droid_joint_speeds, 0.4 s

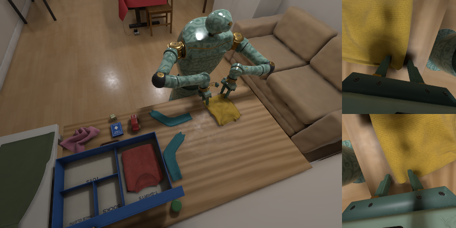R joints 113 41 -101 132 -129 83 -21, 455 -96 779, 18 21 -96, 98 0 18, 47. L joints 92 34 -79 132 104 -109 39, 439 66 779, 17 -20 -97, -99 0 -17, 47. Torso joints 136. Base. Camera 1035 -587 1677, -51 20 -84, 31 95 4

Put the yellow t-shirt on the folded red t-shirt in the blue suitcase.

[-0.01, -0.01, 0.00, -0.05, 0.01, -0.01, -0.03, 0.70, -0.01, 0.00, 0.01, -0.04, 0.00, 0.01, -0.05, 0.69, 0.000, 0.000, 0.000, 0.000]
